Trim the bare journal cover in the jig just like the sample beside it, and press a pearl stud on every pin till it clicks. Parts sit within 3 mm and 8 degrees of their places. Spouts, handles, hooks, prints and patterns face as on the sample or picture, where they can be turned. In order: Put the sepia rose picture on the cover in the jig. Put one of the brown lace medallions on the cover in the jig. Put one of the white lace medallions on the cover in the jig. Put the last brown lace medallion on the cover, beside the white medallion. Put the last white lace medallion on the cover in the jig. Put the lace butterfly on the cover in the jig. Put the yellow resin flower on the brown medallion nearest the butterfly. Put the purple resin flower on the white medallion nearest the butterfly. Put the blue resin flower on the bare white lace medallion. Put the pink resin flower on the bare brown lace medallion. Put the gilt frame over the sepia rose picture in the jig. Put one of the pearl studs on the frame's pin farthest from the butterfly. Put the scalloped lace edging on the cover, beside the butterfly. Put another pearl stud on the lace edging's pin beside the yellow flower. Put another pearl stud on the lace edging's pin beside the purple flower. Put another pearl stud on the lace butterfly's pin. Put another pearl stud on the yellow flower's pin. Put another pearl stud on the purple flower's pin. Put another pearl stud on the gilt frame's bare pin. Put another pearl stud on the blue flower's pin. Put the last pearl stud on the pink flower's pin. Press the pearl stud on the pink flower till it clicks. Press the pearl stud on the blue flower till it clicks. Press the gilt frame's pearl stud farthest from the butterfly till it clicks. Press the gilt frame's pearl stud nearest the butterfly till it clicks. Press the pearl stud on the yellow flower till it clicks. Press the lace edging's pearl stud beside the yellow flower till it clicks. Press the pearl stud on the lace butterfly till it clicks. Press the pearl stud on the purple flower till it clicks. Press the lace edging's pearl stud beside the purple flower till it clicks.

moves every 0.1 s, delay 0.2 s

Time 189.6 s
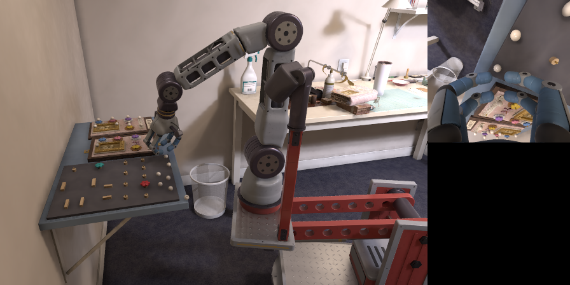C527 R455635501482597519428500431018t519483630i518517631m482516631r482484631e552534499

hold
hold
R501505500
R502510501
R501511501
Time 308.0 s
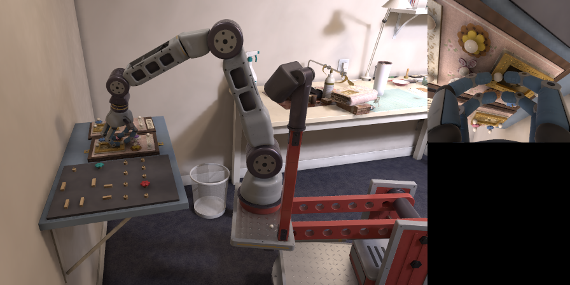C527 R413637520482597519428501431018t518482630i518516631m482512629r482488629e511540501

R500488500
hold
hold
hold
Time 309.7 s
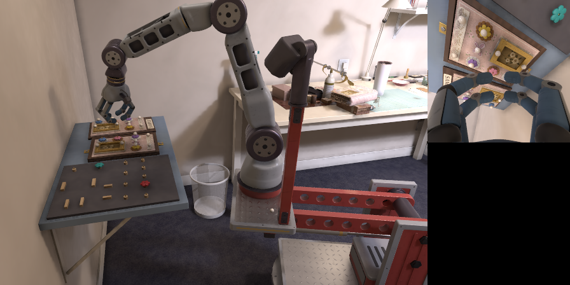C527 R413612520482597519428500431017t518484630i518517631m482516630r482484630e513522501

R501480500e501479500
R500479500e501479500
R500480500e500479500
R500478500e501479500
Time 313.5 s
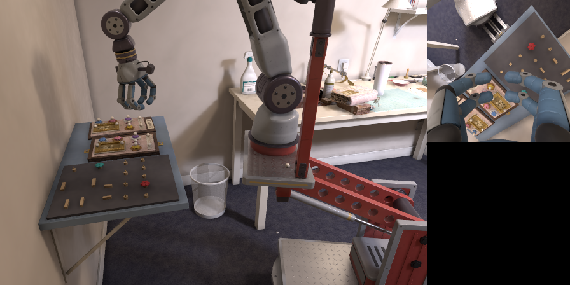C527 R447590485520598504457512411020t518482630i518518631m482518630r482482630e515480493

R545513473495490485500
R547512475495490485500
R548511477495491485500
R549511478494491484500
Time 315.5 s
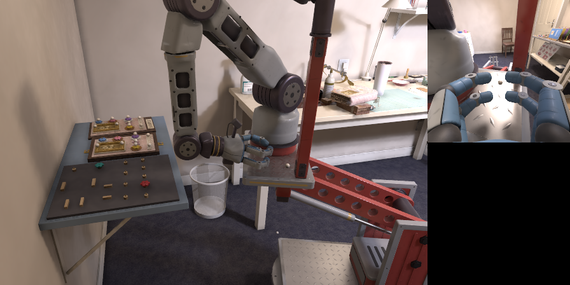C527 R543615460597519517517500401020t518482630i518518631m482518630r482482630e488509453

hold
hold
hold
hold
R506502500500499501500
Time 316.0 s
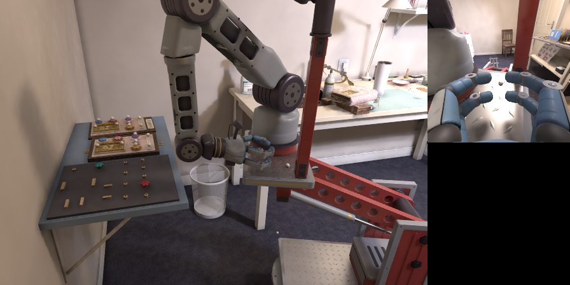C527 R544616460597518517517500401020t518482630i518518631m482518630r482482630e487510452

R513505501500498502500
R518508502499497504500
R519509502499497504500
R518508501499497504500
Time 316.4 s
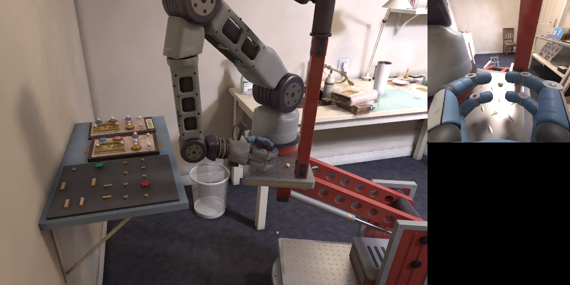C527 R548617460596520518519500402020t518482630i518518631m482518630r482482630e488510450

R515507501500497503500
R511505501500498502500
R508504501500499502500
R505502501
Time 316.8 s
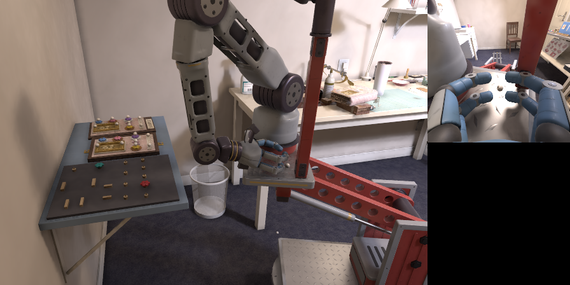C527 R555621461594525523523500403020t518482630i518518631m482518630r482482630e492511444

R503501500
hold
hold
hold
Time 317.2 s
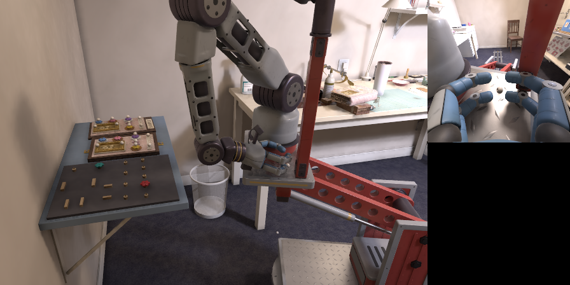C527 R557622461594526523524501403020t518482630i518518631m482518630r482482630e494511442

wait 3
R501500500
R502501500500501499500
R504501501500502498500
R504501501500503497500
R505501501500503497500
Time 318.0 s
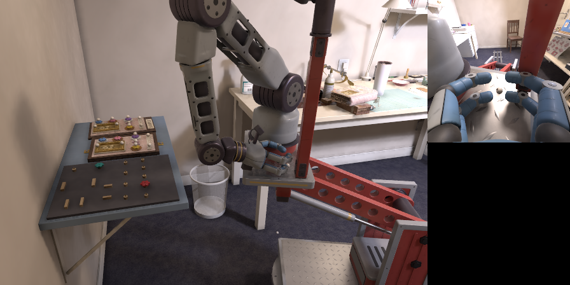C527 R557622461594526523523500403020t518482630i518518631m482518630r482482630e493512442

R504502501501503498500
R504501501501503498500
R503501501
R502501501500501499500
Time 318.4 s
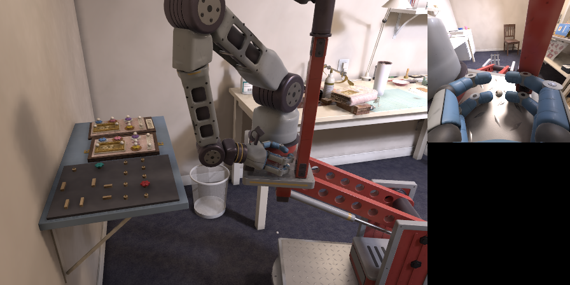C527 R559622461596522519519500402020t518482630i518518631m482518630r482482630e490515442

R501501501500501499500
hold
R501500500
hold
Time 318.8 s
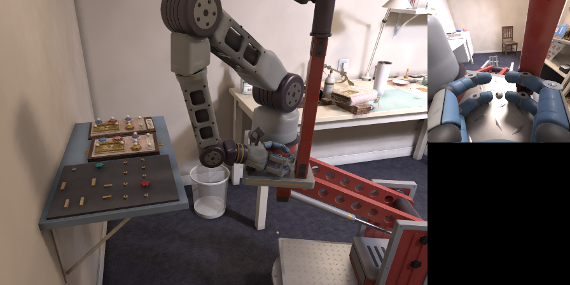C527 R560623462597520516517500401020t518482630i518518631m482518630r482482630e488517442

hold
hold
hold
hold
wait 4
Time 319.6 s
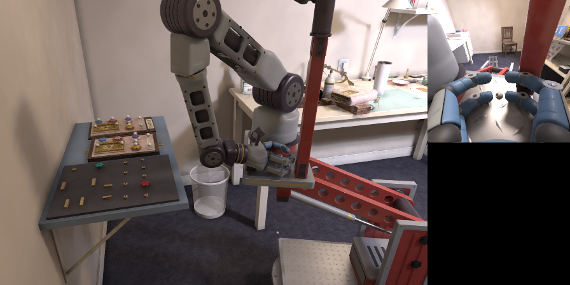C527 R560623462597520516517500401020t518482630i518518631m482518630r482482630e488517441

Rt500504500i500496500m500497500r500503500
Rt500506500i500495500m500495500r500505500
Ri500495500
Rt500504500i500495500m500495500r500505500
Rt500503500m500496500r500504500
Rt500499499i500497498m500498499r500502499
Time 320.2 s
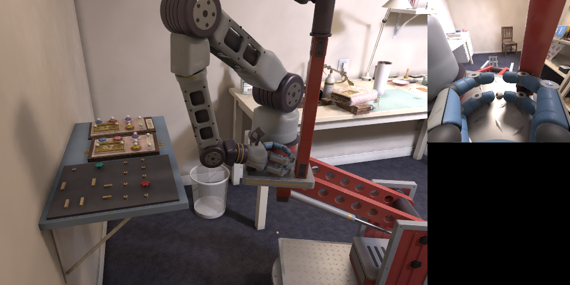C527 R560623462597520516517500401011t518487630i518514631m482514630r482486630e488517441

Rt500500499i500497498m500497499r500503499
Ri500497499
Rt500501500
hold
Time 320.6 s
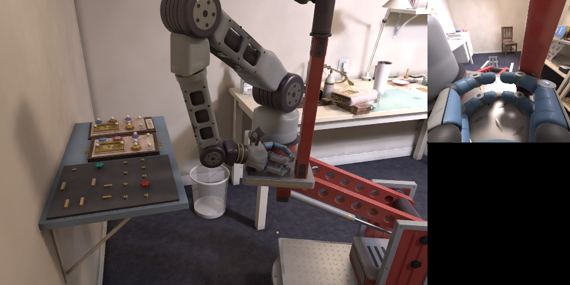C527 R560623462597520516517500401006t518488630i518510630m482511630r482489630e488517441

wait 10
R497500499
R494499499
R494499499
R495499499
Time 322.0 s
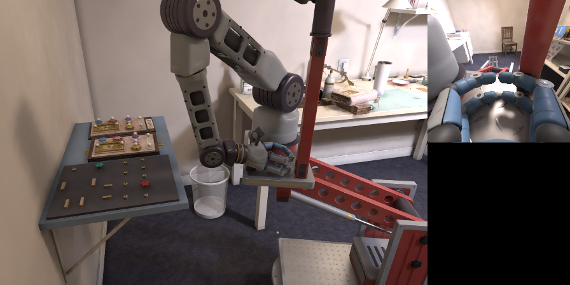C527 R560623462597520516517500401003t518489630i518507630m482511631r482489630e488517442

R495500499t500501501i500503501m500500501r500500501
R494500499m500501501r500499501
R494500499i500502501
R493500499
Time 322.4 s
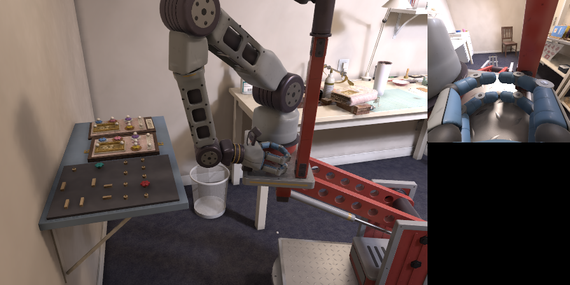C527 R557622461597520516517500401003t518489630i518508630m482509630r482491630e488516443

R493500499
R494499499
R497499499
hold
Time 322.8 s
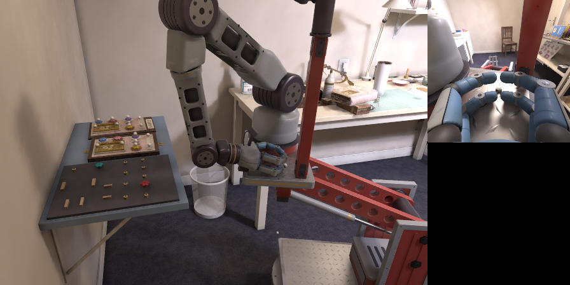C527 R554622461597520516517500401004t518490631i518510631m482510631r482490631e487516445

hold
Rt500497500i500504500m500503500r500497500
R501501500t500493500i500507500m500507500r500493500
R502501500t500493500i500508500m500507500r500493500
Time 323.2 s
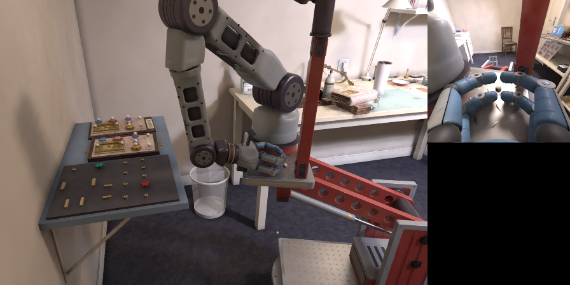C527 R554622461597520516517500401004t518490631i518510631m482510631r482490631e487516445

R503500501500501500500t500495500i500505500
R504500501m500503500r500497500
R505500501
R507500501
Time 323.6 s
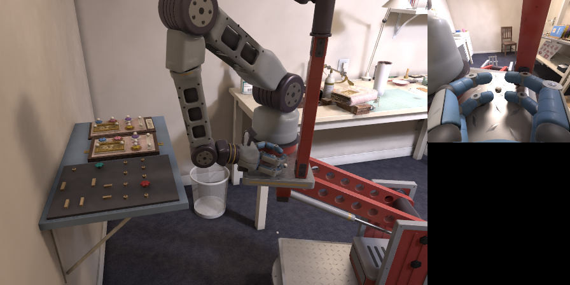C527 R555622461597520515516500401019t518482631i518517631m482517631r482483631e487516445

R508501502
R508501502500500499500
R507501501
R505500501
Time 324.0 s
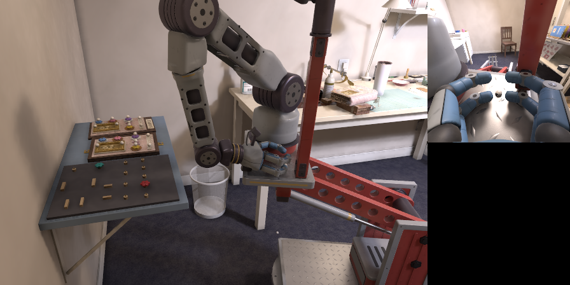C527 R558623461597519515516500401020t518482631i518518631m482518631r482482631e487516443

R504500501
hold
R502500500
hold
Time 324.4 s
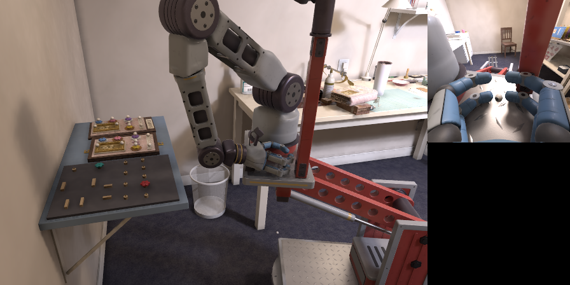C527 R560623462597519515516500401020t518482631i518518631m482518631r482482631e487517442

hold
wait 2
Rt500505500i500496500m500496500r500504500
R501500500t500506500i500495500m500495500r500505500
Rt500506500i500495500m500495500r500505500
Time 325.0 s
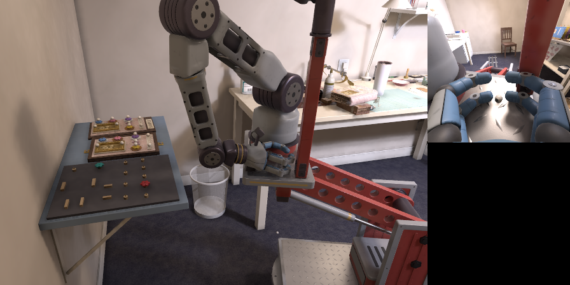C527 R560623462597519515516500401020t518482631i518518631m482518631r482482631e488518442

Ri500495500m500495500r500505500
Rt500498500i500499500m500499500r500501500
Rt500499499i500498499m500497499r500503499
Rm500498498r500502498
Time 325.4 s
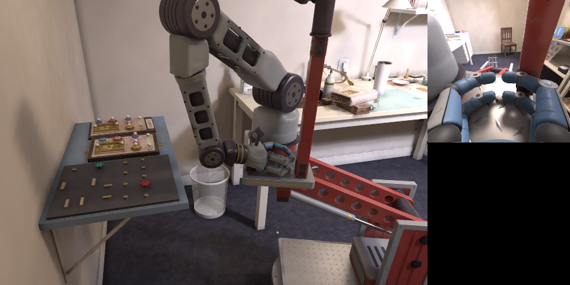C527 R560623462597519515516500401007t518489631i518512631m482513631r482487631e488518441

Rt500502499i500497499m500497498r500503498
Ri500498499
hold
hold
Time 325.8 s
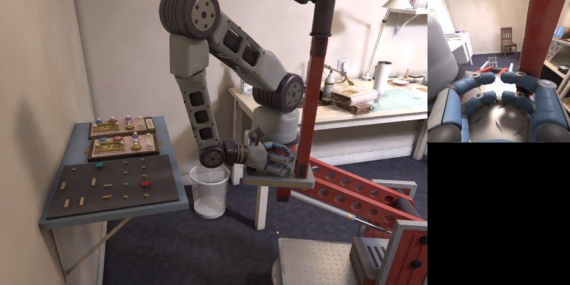C527 R560623462597519515516500401006t518488630i518510630m482512630r482488630e488518442

R498500500
R496500499
R495500499
R494500499
R493500499
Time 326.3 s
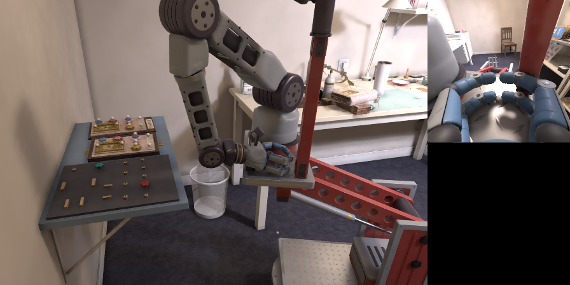C527 R559623462597519515516500401005t518489629i518509629m482512630r482488630e487517442

R493501499
R493501499
R492500499
R492500498
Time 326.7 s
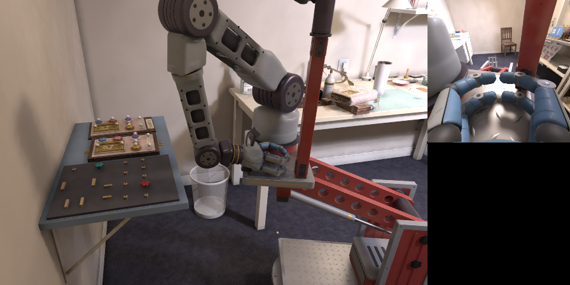C527 R557623461597519515516500401005t518489629i518509629m482512630r482488630e487517443

R492500498
R492500499
R493500499
R494500499
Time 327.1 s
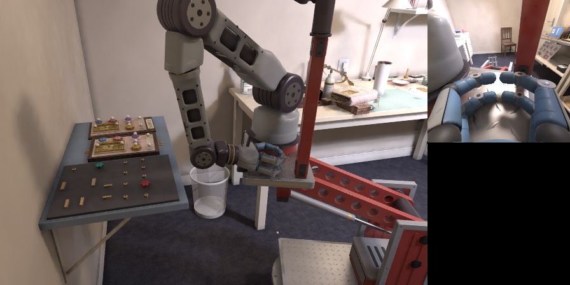C527 R553623461597519515516500401005t518489629i518509629m482512630r482488630e486517445

R495500499
hold
R498500499
hold
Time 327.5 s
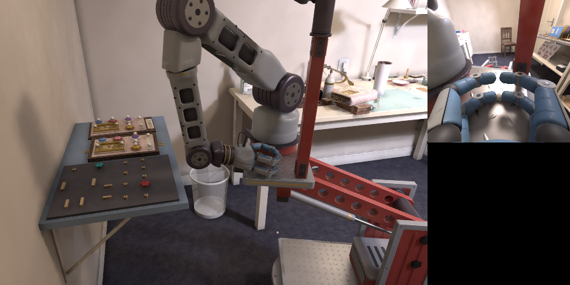C527 R551623460597519515516500401005t518489629i518509629m482512630r482488630e485517446

R499500500
hold
hold
hold
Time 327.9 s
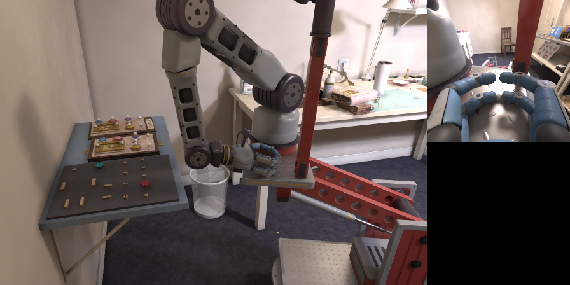C527 R550623460597519515516500401005t518489629i518509629m482512630r482488630e485516446

hold
hold
hold
hold
hold
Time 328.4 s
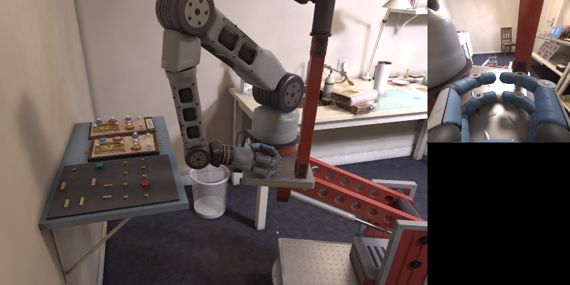C527 R550623460597519515516500401005t518489629i518509629m482512630r482488630e485516447

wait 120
R499500499500499502500
R498500498499497505500
R497500498498496508500
R497500498498495509500
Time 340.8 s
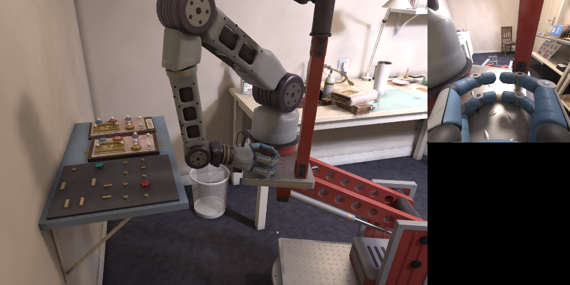C527 R550623460596521516517500401005t518489629i518509629m482512630r482488630e485516447

R496500497498494510500
R496501496497493511500
R495501497497493511500
R495500497497494511500
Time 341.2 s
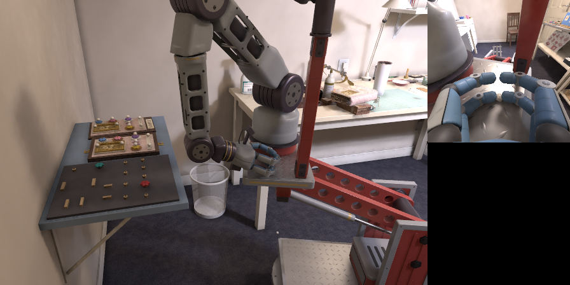C527 R548623459591534523525500403005t518489629i518509629m482512630r482488630e493508447

R495501497496494511500
R496501497496493511500
R496501497496493510500
R496501498496493510500
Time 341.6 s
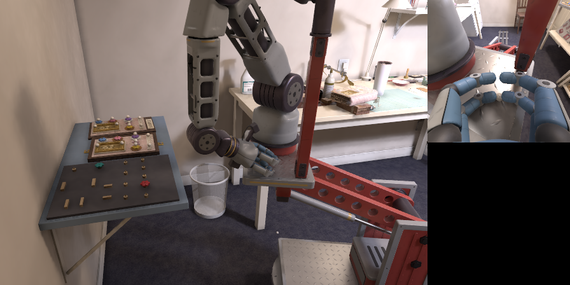C527 R546624458582550529534500406005t518489629i518509629m482512630r482488630e503500448

R495501498495494510500
R495500497495494510500
R496501498496495508500
R498501498497496506500
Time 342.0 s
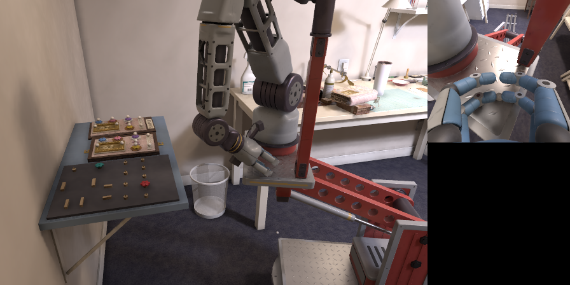C527 R543625457570563533543500410005t518489629i518509629m482512630r482488630e512493451

R498501499498497504500
R499500500499498503500
R499500500
hold
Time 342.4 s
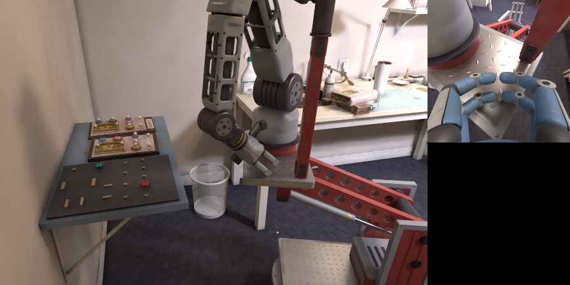C527 R542625456563570534548500412005t518489629i518509629m482512630r482488630e518490453

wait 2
Rt500499500i500501500
Rt500497501i500503501m500501500r500499500
Rt500495501i500506501m500504500r500496500
Rt500495501i500507501m500505501r500495501
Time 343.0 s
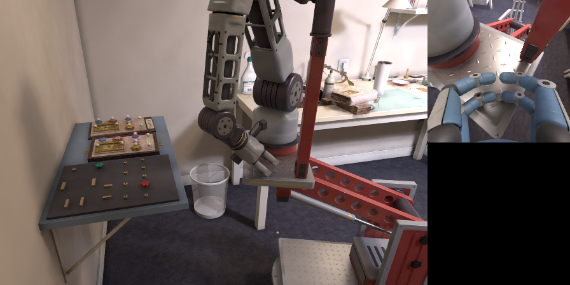C527 R542625456562571534548500412006t518488629i518510629m482512630r482488630e518489453

hold
Rt500499500
Rm500501500r500499500
hold
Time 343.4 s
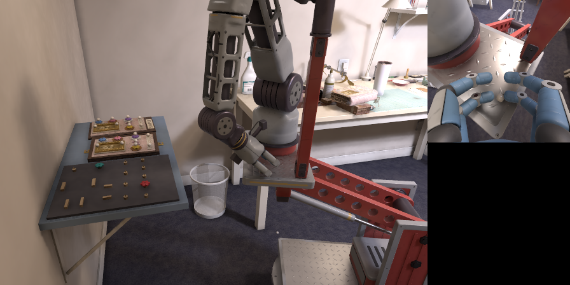C527 R542625456562571534548500412018t518483631i518516630m482516631r482484631e518489453

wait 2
R500500500499499501500
R499500499498497502500
R498500499497495503500
R498501499497494504500
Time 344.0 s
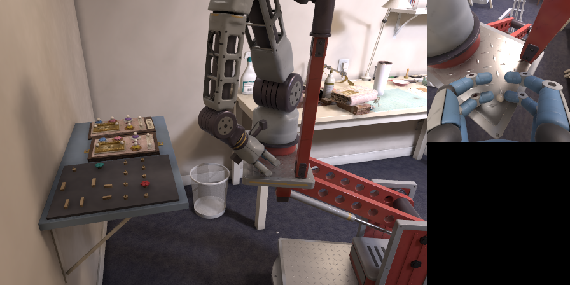C527 R542625456561572534549500413018t518483630i518517630m482517631r482483631e519489453

R499501500498495503500
hold
hold
hold
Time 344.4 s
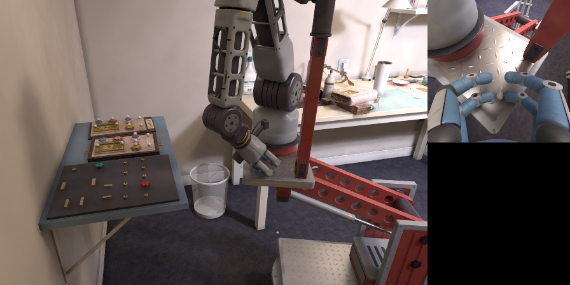C527 R541626456555575536555499417018t518483630i518517630m482517631r482483631e522488454

R499500499t500504500i500497500m500496500r500504500
Rt500505500i500495500m500495500r500505500
R499500499t500505500m500495500r500505500
Rt500503500i500495500m500496500r500504500
Rt500499500i500498499m500498499r500502499
Rt500499499i500498499m500497498r500503498
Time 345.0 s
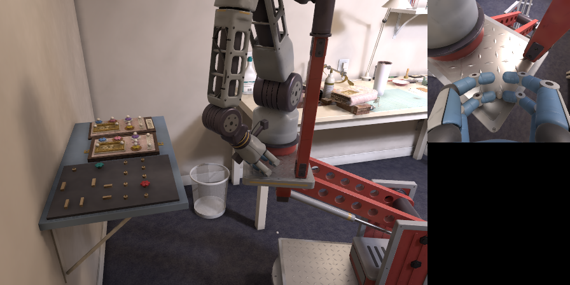C527 R541626456555575536555499417010t518488630i518513630m482513631r482487631e522488454

hold
hold
hold
hold
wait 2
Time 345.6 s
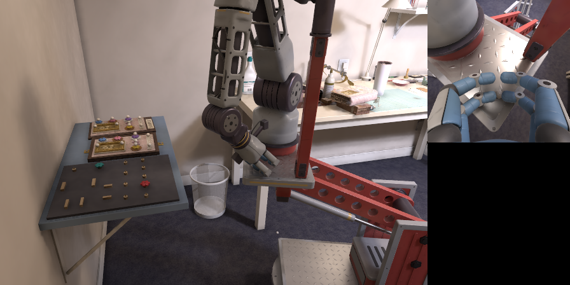C527 R541626456555575536555499417007t518488629i518510630m482512631r482488631e522488454

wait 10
R500499500
R500498500
R500498500
hold
R500499500
hold
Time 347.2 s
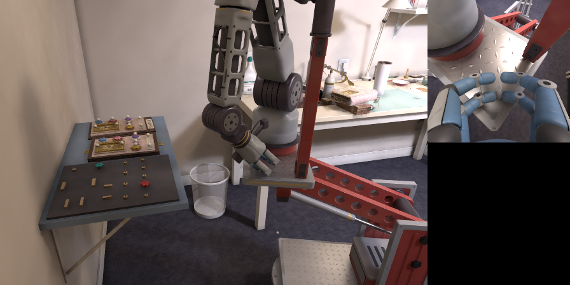C527 R541625456555575536555499417007t518488629i518510630m482512630r482488631e522487455

hold
hold
R497496501500501501500
R493492501500503502500
R488490502500507502500
